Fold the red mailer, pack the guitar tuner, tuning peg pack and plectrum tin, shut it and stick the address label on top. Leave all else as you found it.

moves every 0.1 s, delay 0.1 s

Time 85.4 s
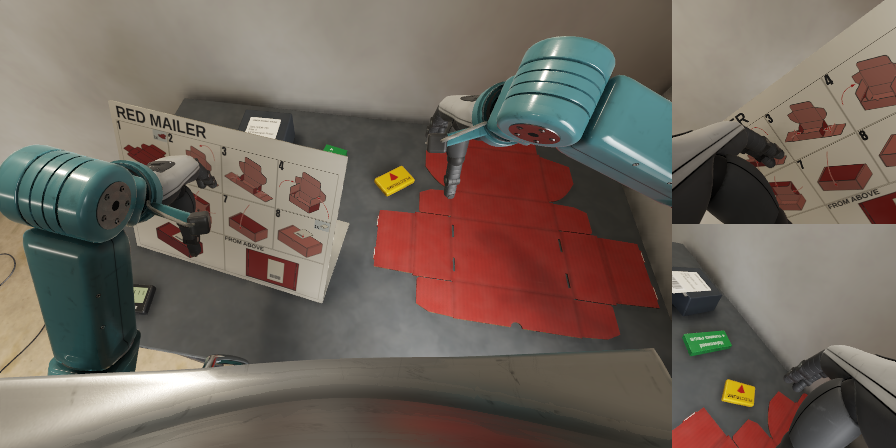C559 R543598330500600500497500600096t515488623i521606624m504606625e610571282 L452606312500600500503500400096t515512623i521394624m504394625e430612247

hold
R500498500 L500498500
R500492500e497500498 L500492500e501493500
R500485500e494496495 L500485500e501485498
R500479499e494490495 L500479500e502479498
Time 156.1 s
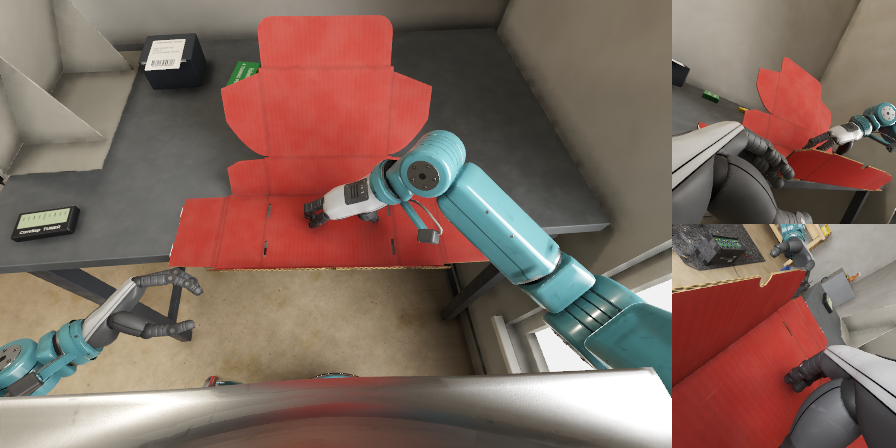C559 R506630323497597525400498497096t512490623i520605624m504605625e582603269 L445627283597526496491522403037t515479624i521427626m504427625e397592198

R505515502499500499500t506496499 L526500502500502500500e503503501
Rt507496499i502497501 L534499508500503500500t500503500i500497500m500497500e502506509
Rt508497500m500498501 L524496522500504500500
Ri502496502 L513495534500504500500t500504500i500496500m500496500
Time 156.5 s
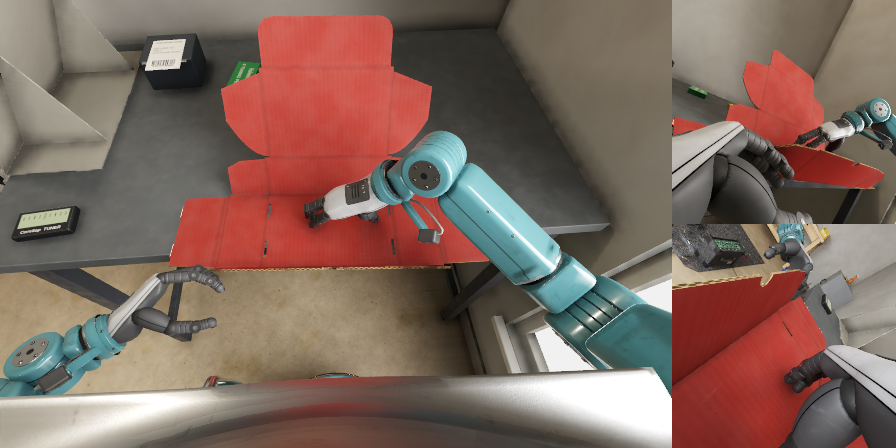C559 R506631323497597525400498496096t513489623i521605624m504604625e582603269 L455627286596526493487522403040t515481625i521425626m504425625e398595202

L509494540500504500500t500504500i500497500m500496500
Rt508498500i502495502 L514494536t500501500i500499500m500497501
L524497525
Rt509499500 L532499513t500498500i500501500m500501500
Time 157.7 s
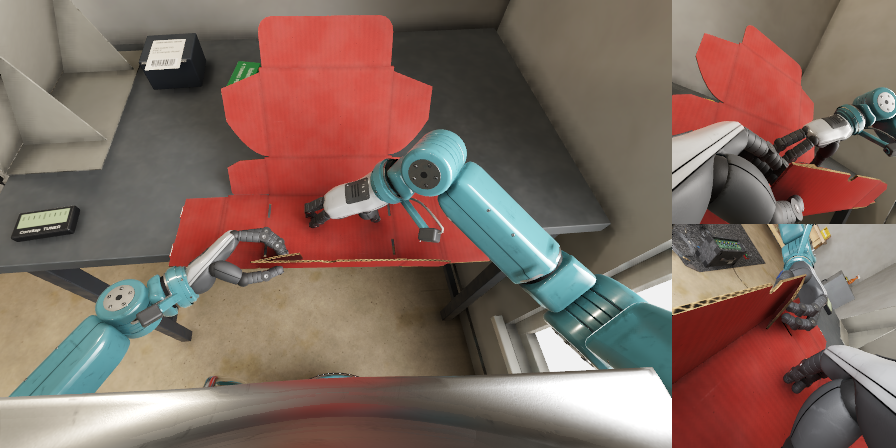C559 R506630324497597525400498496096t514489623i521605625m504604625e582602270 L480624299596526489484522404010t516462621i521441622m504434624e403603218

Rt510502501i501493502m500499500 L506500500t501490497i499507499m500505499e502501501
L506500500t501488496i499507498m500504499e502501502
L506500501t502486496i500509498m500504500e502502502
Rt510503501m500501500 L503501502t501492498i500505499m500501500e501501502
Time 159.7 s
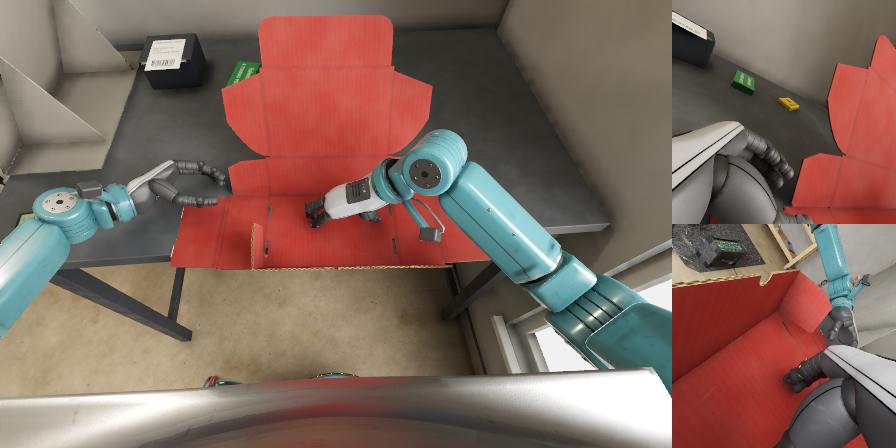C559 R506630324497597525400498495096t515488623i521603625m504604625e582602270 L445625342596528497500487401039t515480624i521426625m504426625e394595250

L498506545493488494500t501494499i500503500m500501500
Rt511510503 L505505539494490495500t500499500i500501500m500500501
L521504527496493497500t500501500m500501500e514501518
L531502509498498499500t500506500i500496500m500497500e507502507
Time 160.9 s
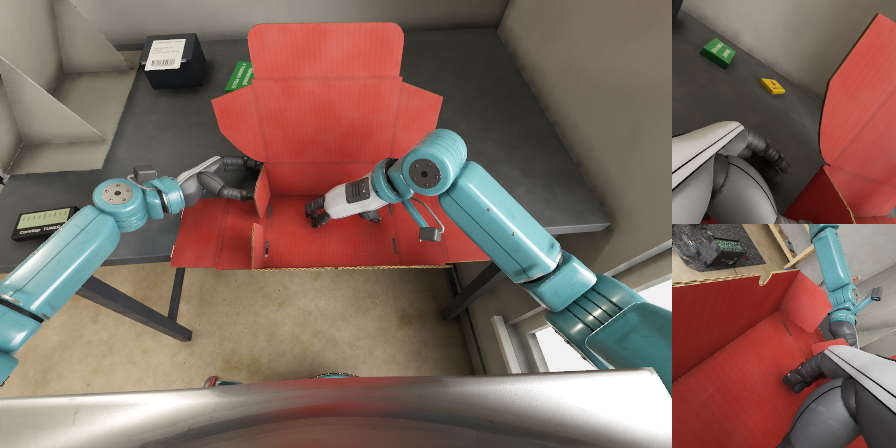C559 R506630324497597525400498495096t515488623i521603625m504604625e582602270 L468624340597521489494478403049t515484624i521421625m504420625e400597254

Rt511514504 L519502500t501478496i500513498m500507498
L517502501t501480496i500512498m500507499
Rt511515504i501493501 L513501503m500505499
Ri501494501m500499500 L510501503t500497500i500504500m500502500
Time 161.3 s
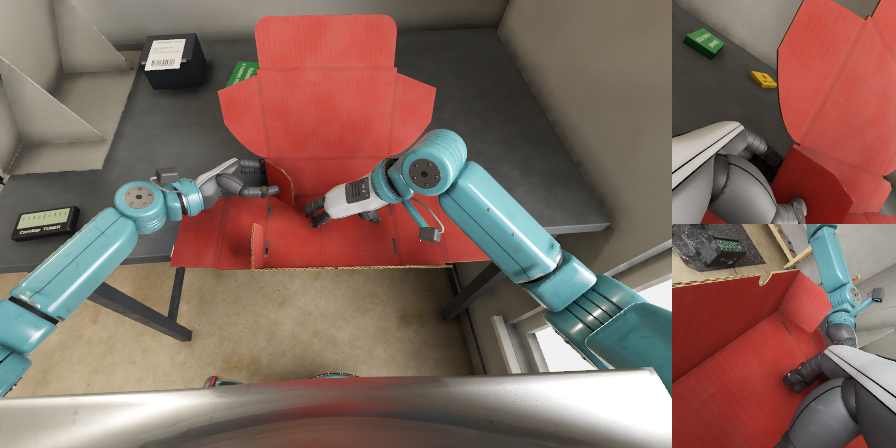C559 R506630324497597525400498496096t515489623i521603625m504604625e582602270 L475625340597521489494478403019t516464621i521432624m504428624e402598255

Rt511515504i501495501 L509500504t500499500i500504500m500501500e502498506
Ri501496501 L509499504t501495499i500509499m500506500
Rt511515504i501496500 L509499504t501492498i500509498
Ri501497500 L508500503t501490497i500509498m500507499
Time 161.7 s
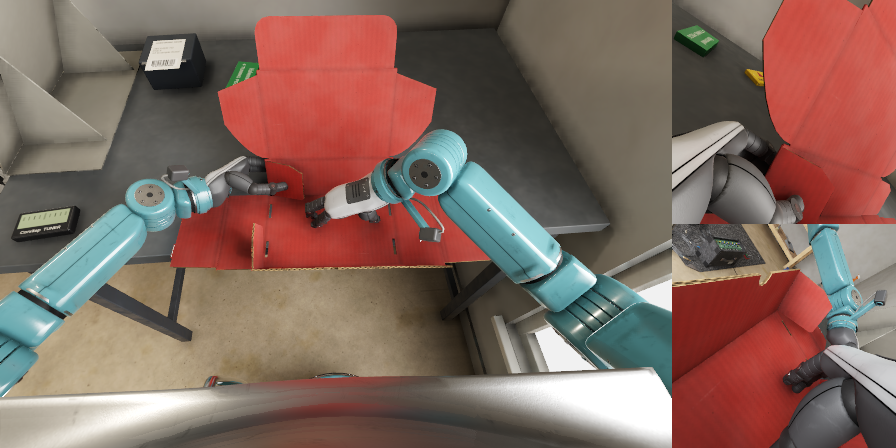C559 R506630324497597525400498496096t515489623i521603625m504604625e582602270 L478625341597521489494478403010t516461621i521438623m504433624e403598257

Ri501498500 L506500502t501490497i500508498m500506499
Ri501498500 Lt501490497i499508498m500505499
Rt511515503i501499499 L505500501t501489496i499509497m500504499
Ri501499499 L502501500t501491497i500508498m500502500
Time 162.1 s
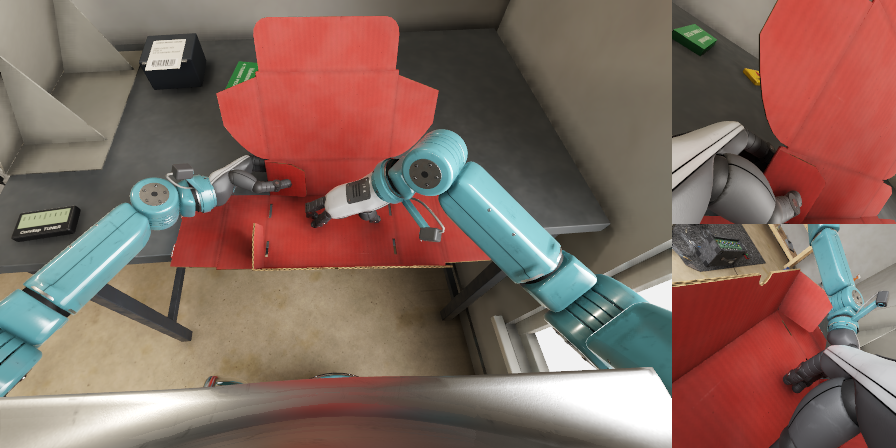C559 R507630324497597525400498496096t516490624i521603625m504604625e582602270 L479624342597521489494478403004t516458621i520439623m504439623e403598258

Ri501500499 L496501498t501497500i500505499m500500501
Rt510516503i501501499 L489501497t500499500i500503500
Ri501501499 L484501497t500500499i499501499m500500499
Ri501501499 L479502499t500499499m500501499
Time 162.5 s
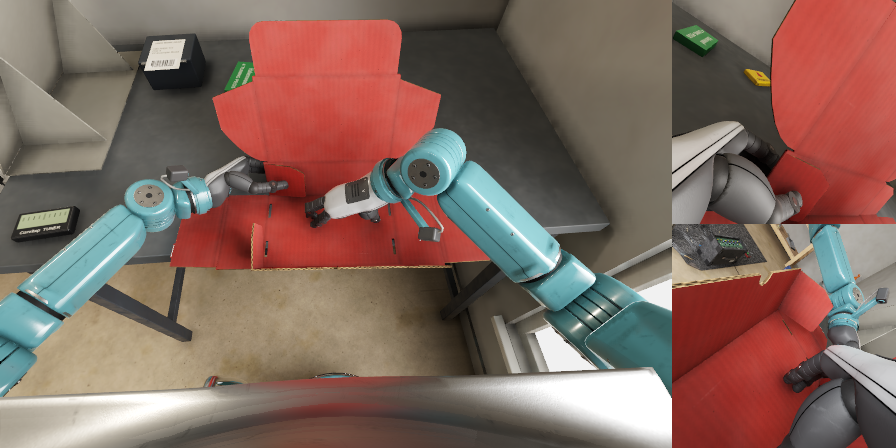C559 R506630324498597526400499496096t515490624i521605624m504605625e582602270 L475624340597521489494478403005t516459621i520438624m504438624e401598256

L476502502t500500499i500500499m500500499
Ri500501499m500497501 L474501504i500501500m500501500
Rt510515503i500501499 L475500505t499500500i501500500m500500499
L480501504t499507501i500494500m500494500
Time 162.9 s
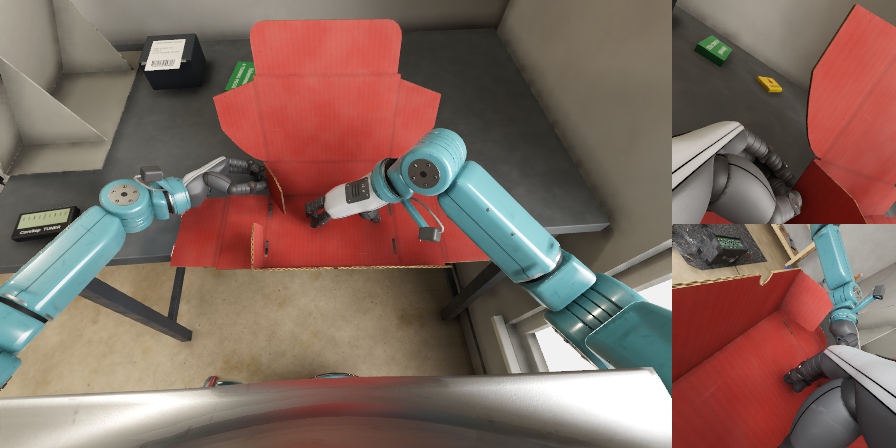C559 R507630324498597526400499496096t515490624i521605624m504605625e582602270 L465624341597521489494478403005t516459620i520438624m504439623e399597254

Ri501502498 L489501503t499519503i500486501m500486501
Rm500496501 Lt499525504i500480502m500484503
Ri501502498 Lt500521503i500486502m500486502
Ri501503498 Lt500513501
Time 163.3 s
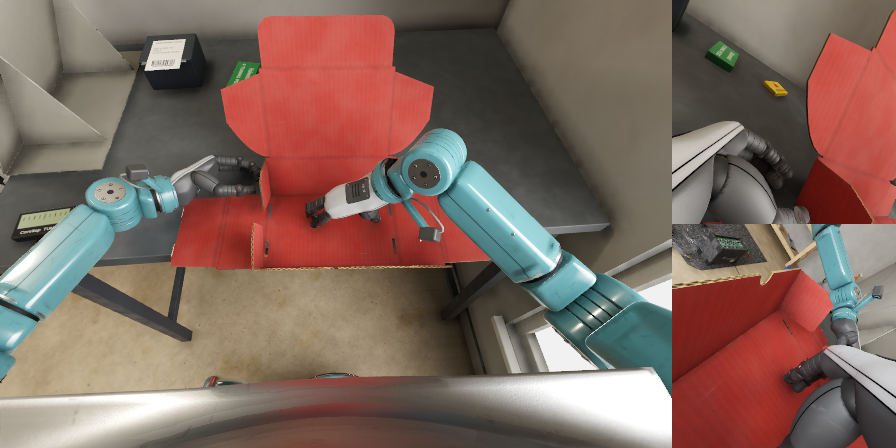C559 R507630324498597526400499496096t515490624i521605624m504605625e582602270 L463624341597521489494478403045t515481624i521420625m504423625e398596254

Lt500507500m500496500
Lm500498500
Ri501503498 L501501501
Ri501503498m500495502 L501502501
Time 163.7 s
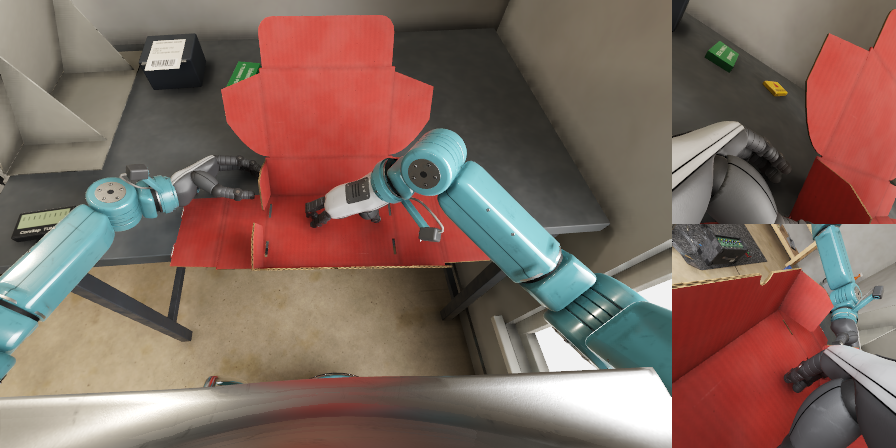C559 R507630324498597526400499496096t515490624i521606624m504605625e582602270 L463624341597521489494478403054t515488624i521419626m504418625e398596254

Rt509515503i501503498
Ri501503498
Rt509514503i500504498
Rt509513503m501494501 L500501499t500501500i501499500m500499500
Rt509512503 L497500481503497498500
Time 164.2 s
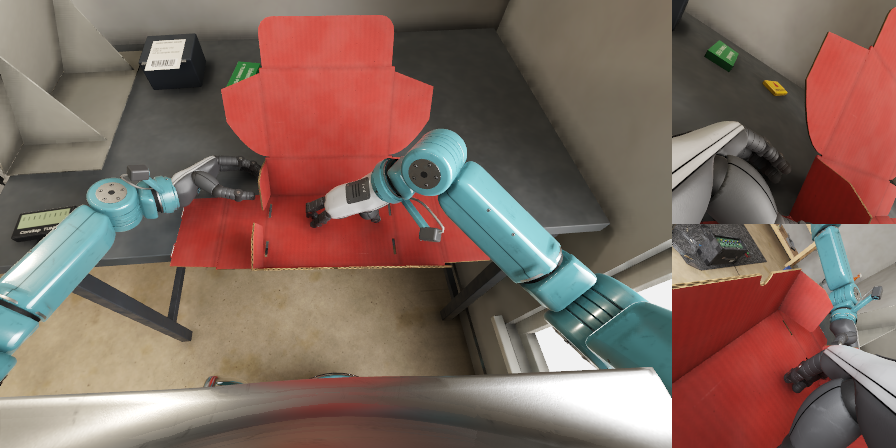C559 R507630324498597526400499496096t515490624i521606624m504605625e582602270 L463625341597521489494478403054t515488624i521419626m504418625e398596254

Rt509511503i501504498 L492499459507494497500
Ri501504497 L490499447510492496500t500501500i500499500m500499500e487505435
Rt509511502i501505497 L490499445510492496500t500502500i500498500m500499500e496504432
Ri501505497 L491500446510492496500
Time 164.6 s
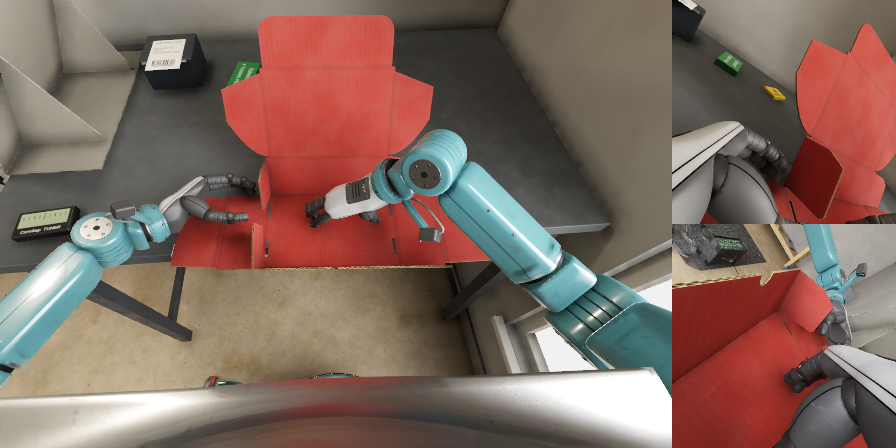C559 R507630324498597526400499496096t515490624i521605624m504604625e582602270 L460624324598517500502489401056t515489624i521418626m504417625e394598230

Rm501494501 L491500446510492496500t500502500m500498500
L490503445509492497500
Rt509511503 L489506446508492499500t500502500i500498500m500497500
Ri500505497 L488511447507492500500
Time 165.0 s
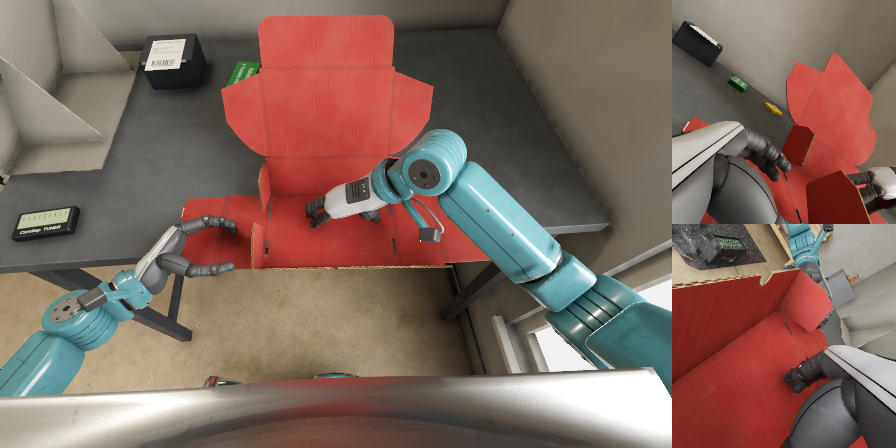C559 R507630324498597526400499496096t515489623i521606624m504604625e582602270 L455624302598513514514502401060t515491624i521416626m504416625e404599201

L488517451507492501500t500502500i500498499e537492451
L485526464509491500500t500502500i500498499m500498500
Ri501505497 L482533480512490497500t500502500i500498500
Ri501505497 L483535497514491495500t500503500i500497500m500498500
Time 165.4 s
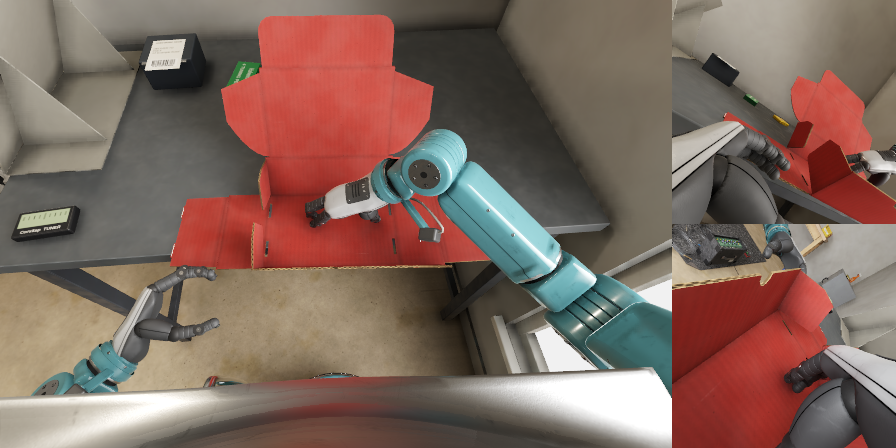C559 R507630324498597526400499496096t515490624i521606624m504604625e582602270 L449632284595511528526514405064t515493624i522414625m504413625e421599188

Ri501506497 L487531511513492495500t500502500
Rm501493502 L493521525508495497500
L499510532503498499500
L500496524506500504500
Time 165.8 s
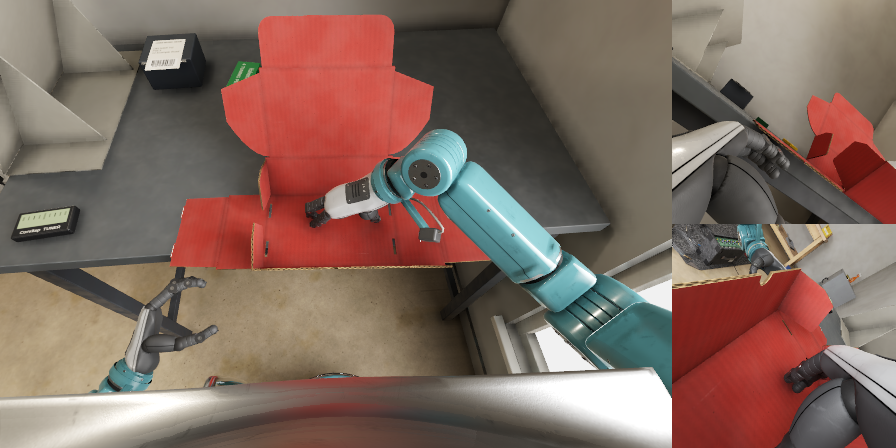C559 R507630324498597526400499496096t515490624i521606624m504604625e582602270 L444642290592500538537526411068t515495624i522411625m504412625e427608201

L497485512511500509500
Rm501493501 L496479506514501512500e493499500
L497479506514501513500
Ri501504497 L498481512513502513500
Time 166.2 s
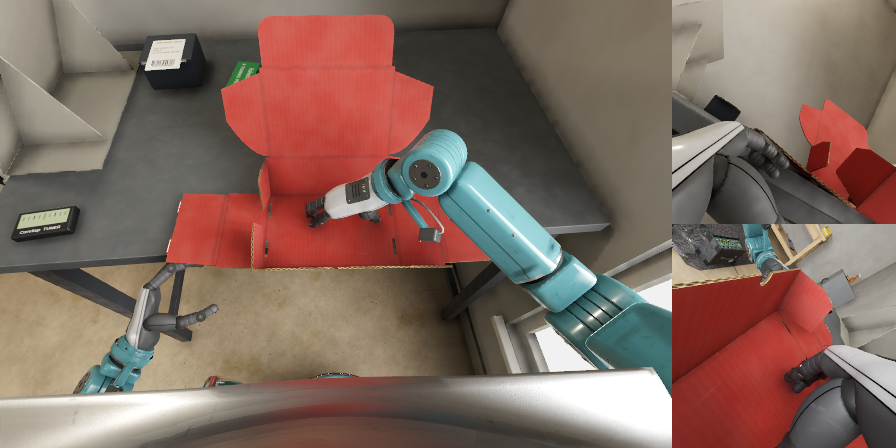C559 R506630324498597526400499496096t515490624i521607624m504604625e582602270 L444636295592506538531545416068t515495624i521411625m504412625e425609203

L500482517512504514500
L501482520512505514500
L502483521512505514500
Ri500504498 L503483521512505514500
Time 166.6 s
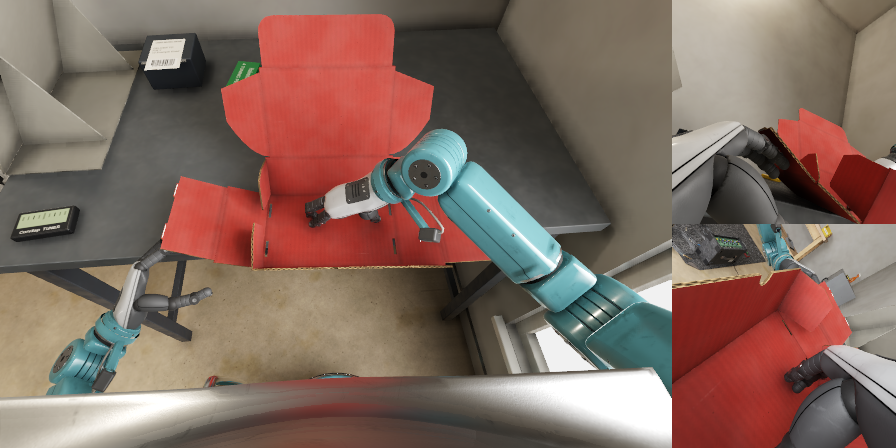C559 R506630324498597526400499496096t515489624i521607624m504604625e582602270 L444629302592518535516564425067t515495624i521413625m504412625e421609209

L505484521512506514500
L507484520512507513500i500498501
Ri501503498 L508485520511508513500
Ri501503498 L509485520511508513500
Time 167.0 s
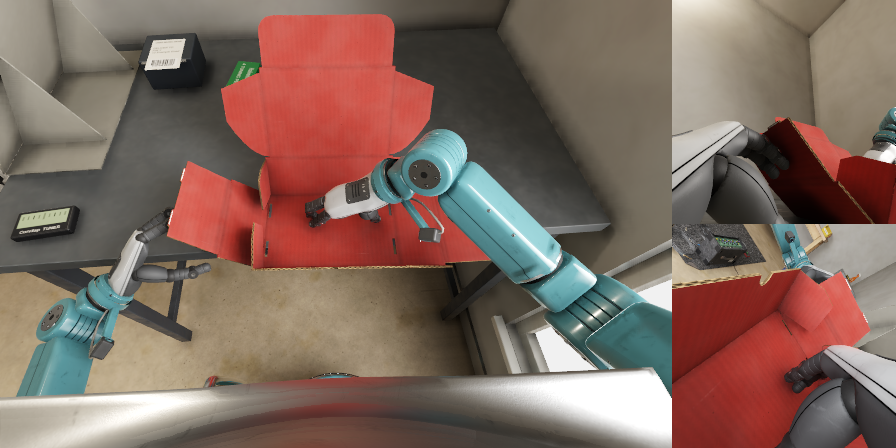C559 R506630324498597526400499496096t515489624i521607624m504604625e582602270 L446622310590530530495578438068t515495624i521412626m504412625e416610218

Ri501503498 L509485519511508513500i500498500
Rt508512503 L513486515510510512500
L518487510510511512500e487495522
Rm501493502 L522488507510512511500i500498499
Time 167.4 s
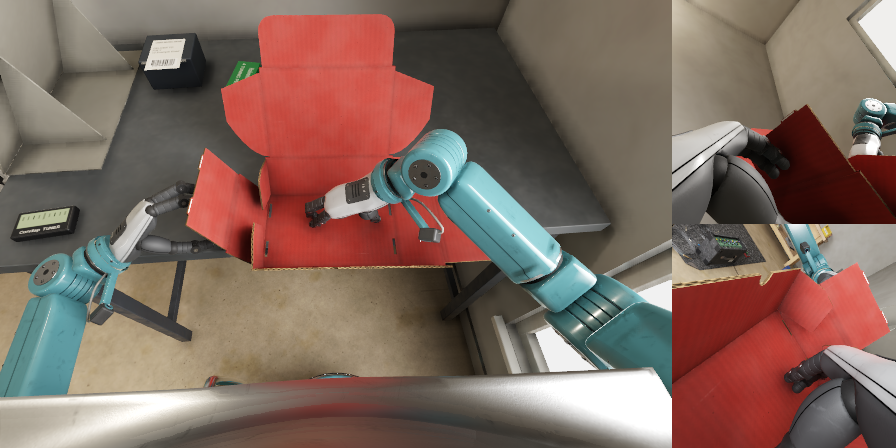C559 R506630324498597526400499496096t515489624i521606624m504604625e582602270 L451616316588542524473584453068t515495624i521412626m504412625e411609228

L523489505509512511500
L524489504509512511500
L523489504509512511500
L515493503506508507500
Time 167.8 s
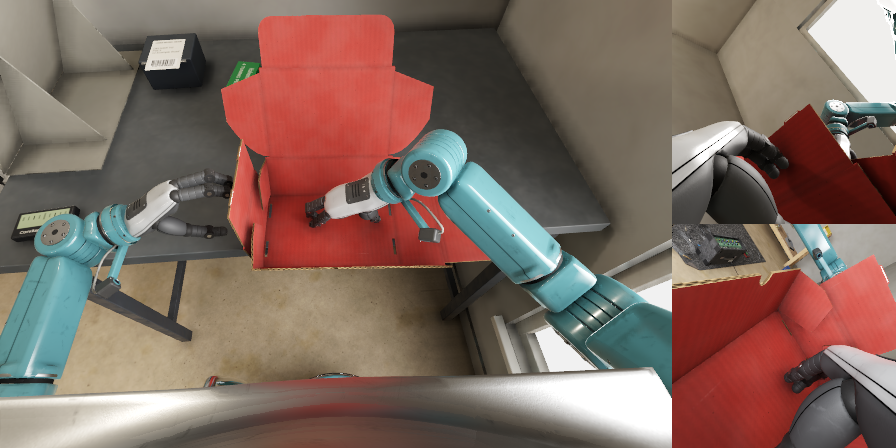C559 R506630324498597526400499496096t515489624i521606624m504604625e582602270 L460612317583553516452583472068t515495624i521411625m504412625e409607237

L506498502
hold
hold
L499491505499500507500t500498500i500502500m500501500
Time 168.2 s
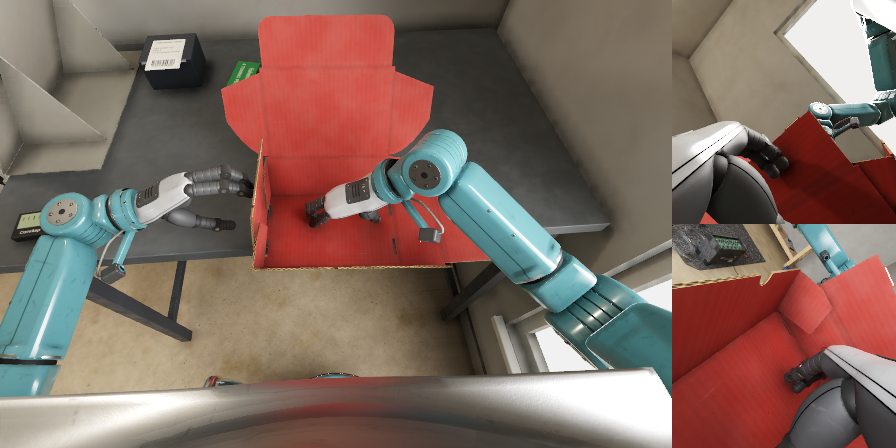C559 R506630324498597526400499496096t515489624i521606624m504604625e582602270 L463611317582556514448582477069t515495624i521411625m504412625e409607239

L498480508498501514500t500493500i500505500m500502500
L497474510499501517500t501485500i500510500m500505500
Rm501493501 L497475509499501517500t501483499i500511500m500506500
L499476508500502517500t501483498i500512499m500508499
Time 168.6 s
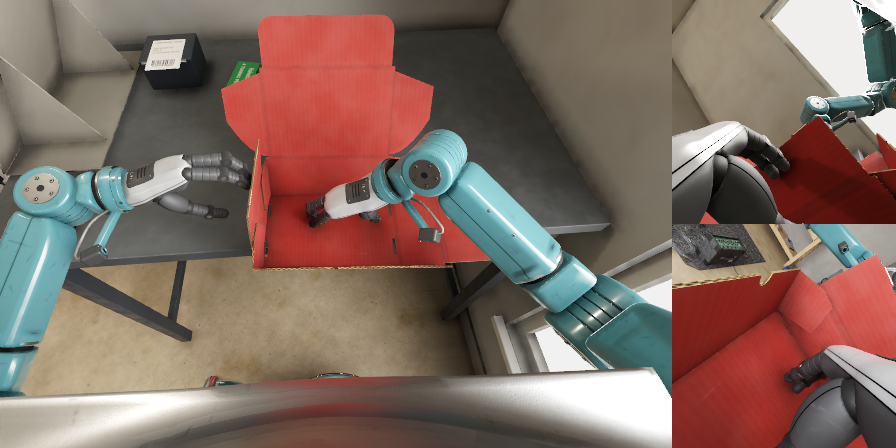C559 R506630324498597526400498496096t515489624i521606624m504604625e582602270 L461603320570571512433570477054t515486624i521419625m504415625e400600245

Ri500503498 L502477505501503516500t499507500i500496500m500501500
Ri500503498 L504477502503504516500
Ri500503498 L506477499504505516500t499513501m500496501
L507477498505505515500
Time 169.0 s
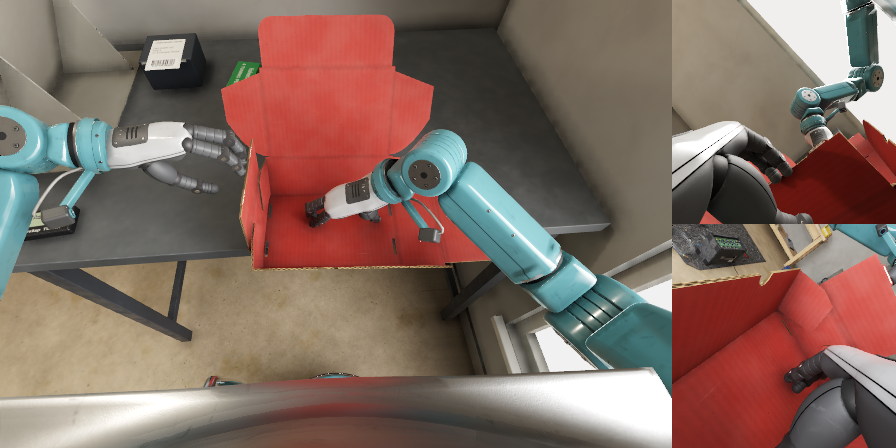C559 R506630324498597526400499496096t515489624i521606624m504604625e582602270 L461593321551585512417552482054t515487624i521418625m504418625e393592255

R504513499 L507479498505505514500
R506496497498502499500 L504488499503503509500
R508476494i501503498
R507458494500502501500i501502499m501498500
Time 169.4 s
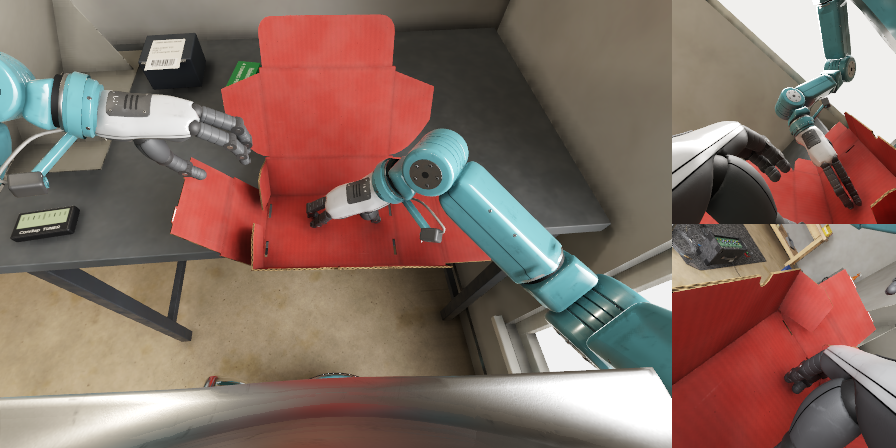C559 R508628322499597524400500498090t520497626i521606624m505599626e583601270 L463587319537592514408538490058t515490624i521417625m504416625e392587260

R507453494499502502500t496496499i500498501m499503499 L503501499500500501500t500502500i500498500m500498500
R512463496495504505500t493492498i500497501m499505499e505494505 L516509500502501506500t500506500i500494500m500494500
R518476496491507508500t493493498i500497501m499502499 L530517500504502512500t500502500i500498500m500498500
R521489496489509510500m500501500 L538521499505503516500t500506500i500494500m500494500
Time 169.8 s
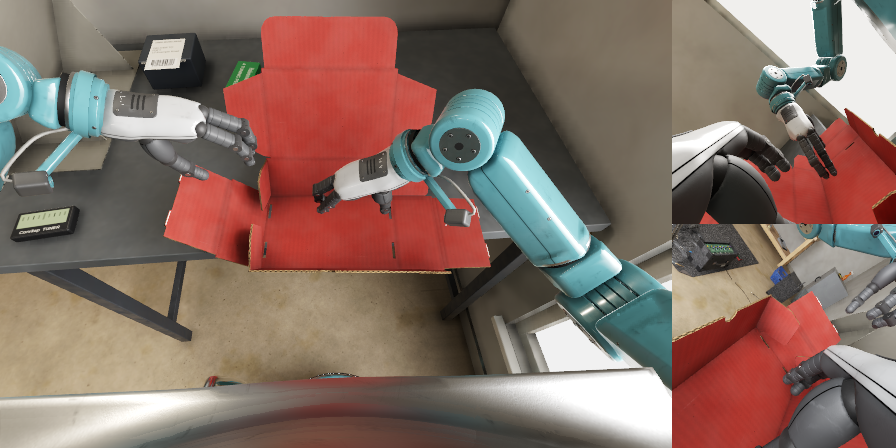C559 R512611320495598520400495502091t518495625i521603625m504601625e587599272 L467589320531594516406533491064t515493624i521413625m504413625e395587264

R521498496488510511500t498500500i500497500m500498500 L540522499505503517500t500503500i500498500m500498500
R520502496488510511500t499503500i500498500m500499500 L539524500504503516500t500508500i500492500m500492500
R520504497488509511500t500507501i500496501m500497500 L536527500504503515500t500502500i500498500m500498500
R520504497488509511500t500500499i500501500m500499500 L529533501504502511500t500507500i500493500m500493500
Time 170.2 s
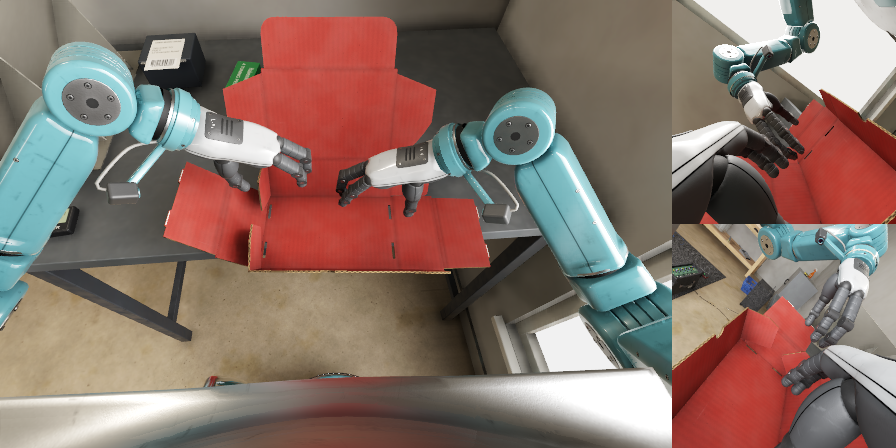C559 R520610317481598505404481519089t515495625i521599626m504600625e593601263 L483599319509597521401510497075t515498625i521408625m504408625e407588275

R520504496488510511500t500504501i500496501m500497500 L520540502503501507500t500510500i500493501m500490500
R520504496488510511500t500499499i500500499 L511546503t501510499i500490500m500490500
R520504496488509511500t500502500i500501500m500499500 L506547503500500501500i500494499
R520504496488509511500t500509501i500497501m500497500 L503542503t500503500
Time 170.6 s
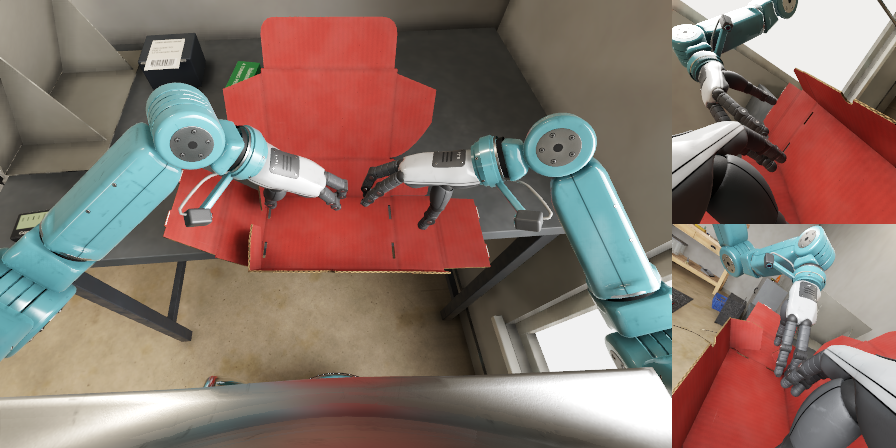C559 R528611315465593492412470536084t515498625i521597626m504597625e597602254 L490616321500597524400501498095t515508624i521398625m504398626e412594272

R520504495488510511500t500502500i500497500m500497500 L502536502m500499500
R520504495488510511500i500498499m500497500 L501531501
R520505495488509511500t500499499i500501499m500497500e501505479 L500526500
R519505495488509511500t500500499i500499499 L500516500
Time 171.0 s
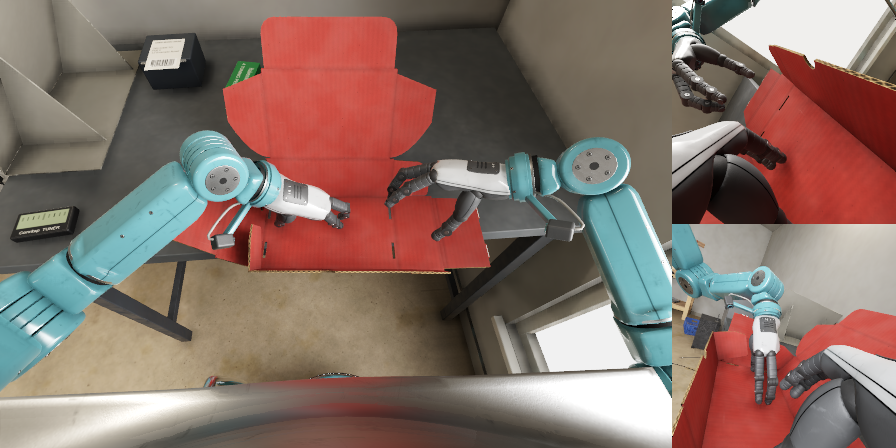C559 R537612313446582482425463556079t515501625i521596626m504594625e600604245 L491630322502597525400502499096t514511623i520401626m504397626e412597269

R519506495488510511500t500502500i500496500m500496500 L498515500i501495499
R519507495488510511500t500502500 Lt502498501i502497499m500501500
R518508493488510511500t500503500i500496500m500496500 Lt502493502i502500500m500502500
R518508492488509511500i500496500 Lt502489503i502505501m500504500
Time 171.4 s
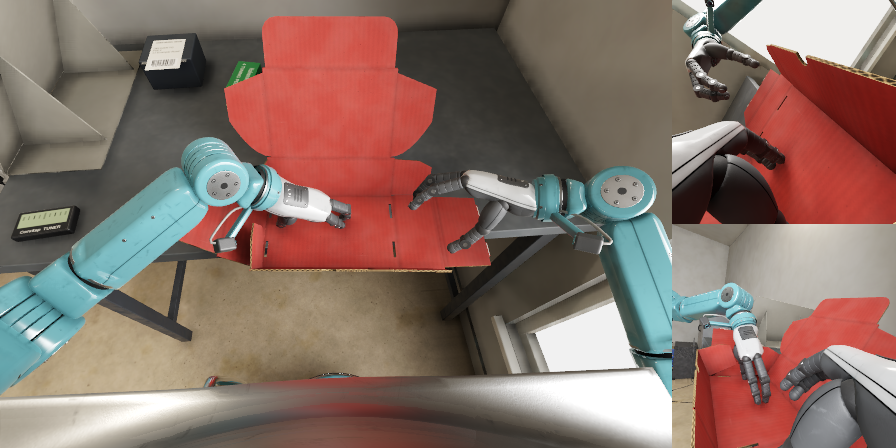C559 R544614310432570478439463570073t515503625i521592626m504590625e599605235 L491630322502597525400503499096t513511623i519399626m504397626e412597269

R518508491488509511500t500504500i500496500m500495500 Li502504501
R516510487489510512500t500504500i500496500 Lt502492502i502503501m500501500
R514512481489511512500t500504500i500496500m500495500 Lt502493502i502502501m500499500
R512514478489510511500t500504500i500496500m500495500 Lt502495502i502501501m500498500
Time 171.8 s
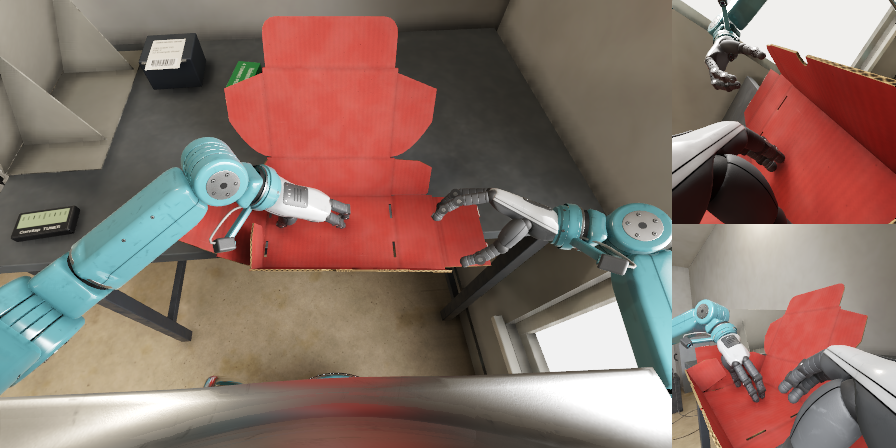C559 R550617304418553479456466583064t515507625i521587626m504586625e597606223 L491630322502597525400503499096t513510623i519399626m504400626e412597269

R510515476490510511500t500504500i500494500m500495500 Lt502496501i502500500m500498500
R508517473491510511500t500504500m500495500 Lt502497501i502499500m500498500
R506518470492509510500t500506500i500494500m500495500 L498515500
R504518469493509510500t500509500i500495500m500495500 Lt502498501
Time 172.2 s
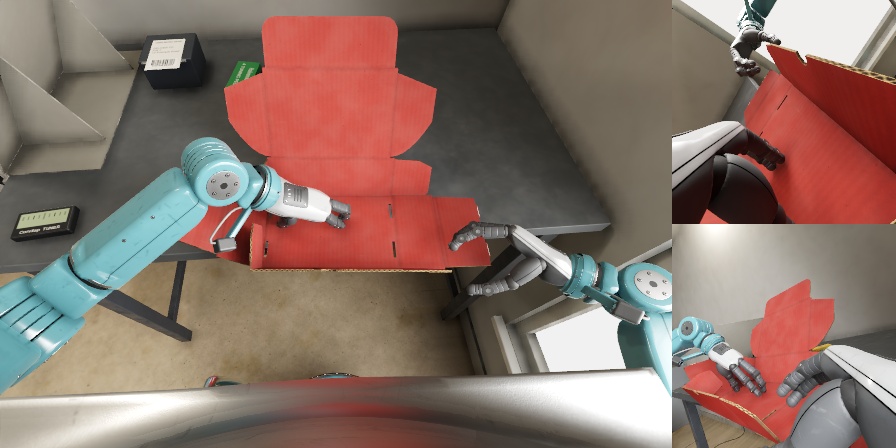C559 R554622293408537486475473593054t515512625i521581626m504580625e590605208 L491630322502597525400503499096t513511623i519400626m504398626e412597268

R503517471493508509500t500504500i500495500m500495500 Lt502498501i502498500
R502511482495505506500t500504500i500495500m500496500
R501505494i500498500m500499500
Rt500508499i500494499m500498499
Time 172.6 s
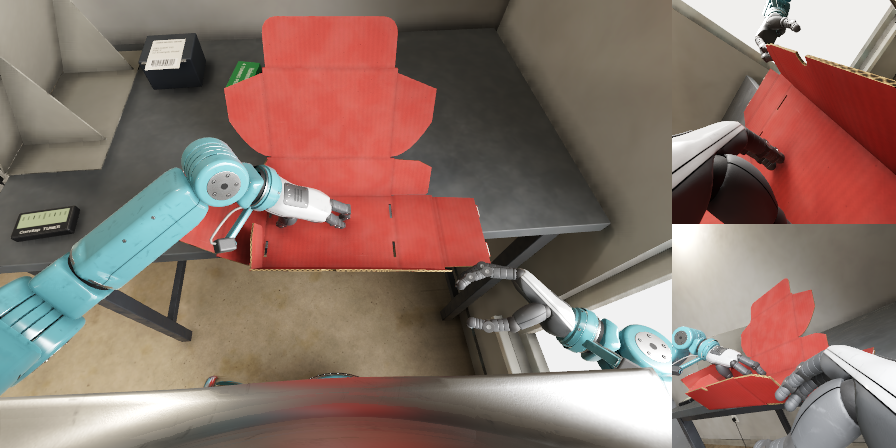C559 R555627283404525493487478597042t515518625i521575626m504574625e585603199 L491630322502597525400502498096t513511623i519399626m504397626e412597269

Rt500501500i500498500m500499500 Lt502497501
Rt500503500i500497500m500498500 Lt502496502i502499500
Rt500499500i500501500m500500501
R500500503 Lt502494502i502500500m500501500
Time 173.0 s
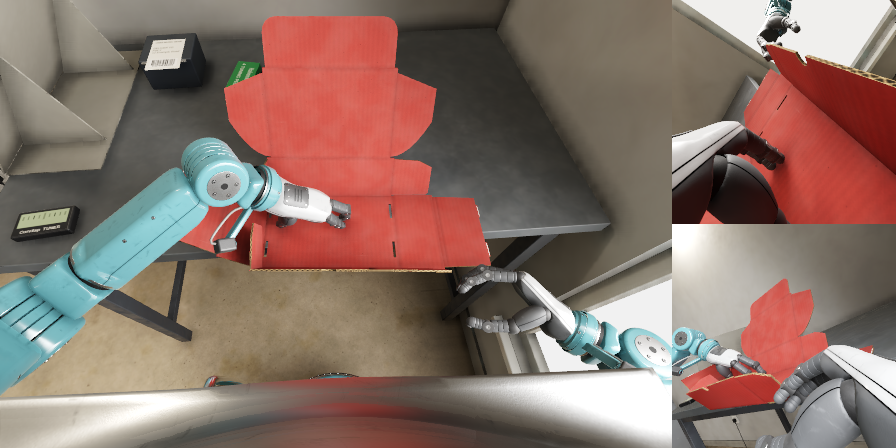C559 R554628283404526493487478597036t515521624i521572625m504573625e585603199 L491630322502597525400503499096t513510623i519399626m504397626e412597268

R501501503 Lt502496501i502500500
R501501503 Lt502497501i502500500m501500500
Lt502497501i502499500m500499500
Lt502496501i502500500
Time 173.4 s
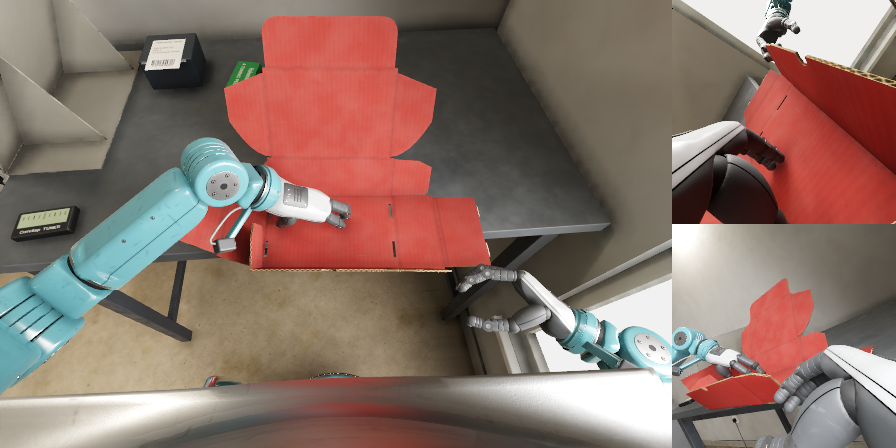C559 R555628283404526492487478597037t515521624i521573625m504573626e585603200 L491630322502597525400503498096t513511623i519399625m504398626e412597269

hold
R501500502501498496500 Lt502497501i502499500
R504498504502495490500
R506497505503493485500 Lt502498501
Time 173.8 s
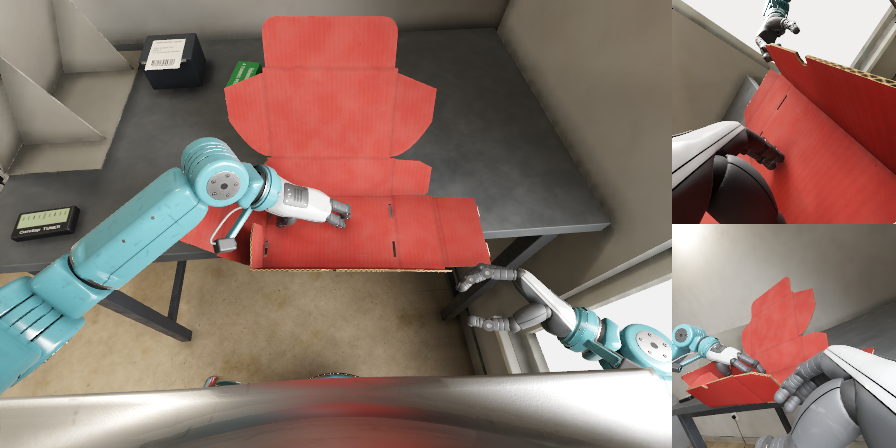C559 R555627284406532490482478596037t515521624i521573625m504573626e588603201 L491630322502597525400502498096t513511623i519398625m504397626e412597269

R506497506503493484500
R505497506503492484500
R505497506503492484500 Lt502496501
R506498506503492484500 L498511500499501499500t502493502i502502501m500501500
